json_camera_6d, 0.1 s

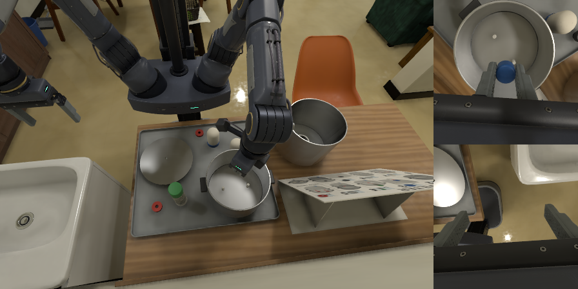R -451 -70 549, -1 50 86, -99 9 -6, 110. L 69 60 572, -13 43 89, 57 -70 42, 26. Base. Camera 735, 1 -51 -86
{"right": {"position": [-0.451, -0.070, 0.549], "rotation": [0.109, 0.859, -0.500, -0.994, 0.091, -0.061], "gripper": 0.110}, "left": {"position": [0.069, 0.060, 0.572], "rotation": [-0.811, -0.563, 0.161, 0.572, -0.703, 0.423], "gripper": 0.026}, "base": [0.000, 0.000, 0.000]}

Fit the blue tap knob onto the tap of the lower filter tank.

{"right": {"position": [-0.451, -0.069, 0.548], "rotation": [0.110, 0.859, -0.501, -0.994, 0.091, -0.061], "gripper": 0.110}, "left": {"position": [0.120, 0.024, 0.588], "rotation": [-0.950, -0.311, 0.009, 0.277, -0.829, 0.485], "gripper": 0.000}, "base": [0.000, 0.000, 0.000]}
